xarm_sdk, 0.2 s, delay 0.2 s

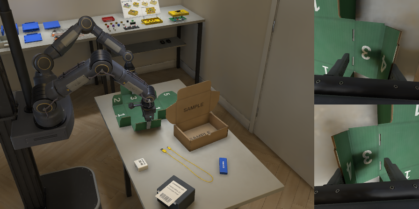R 556 -191 54, 0 30 -95, 2 95 30, 76. L 564 153 55, -1 -30 -95, 2 95 -30, 75. Base. Camera 194 -1553 1085, 25 80 -55, 95 -31 -2
right.set_servo_cartesian([555.8, -190.7, 54.2, 162.5, -0.3, 178.6])
right.set_gripper_position(585)
left.set_servo_cartesian([563.6, 152.9, 54.6, -162.7, 0.0, 178.7])
left.set_gripper_position(581)
base.move(0.0, 0.0, 0.0)

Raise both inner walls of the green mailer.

right.set_servo_cartesian([555.4, -163.2, 87.9, 160.1, 0.2, 178.5])
right.set_gripper_position(583)
left.set_servo_cartesian([562.8, 126.1, 88.2, -160.0, -0.1, 178.8])
left.set_gripper_position(578)
